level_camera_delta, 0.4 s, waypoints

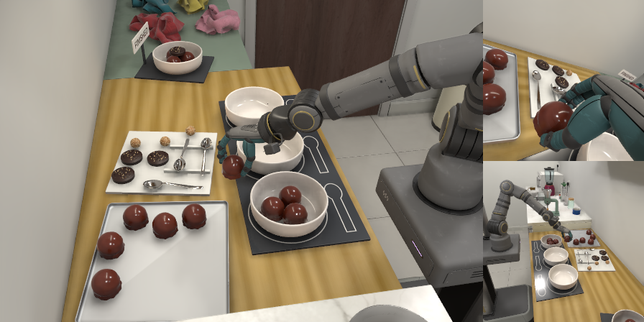R -19 597 706, -28 96 -9, -78 -17 60, 41, tips 13 8 105, 18 61 105, 3 61 105. Base. Camera 697, 0 64 77, 100 0 0

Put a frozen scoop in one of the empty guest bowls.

R545495594501539500485t501508500i500497500m500498500 B500500500
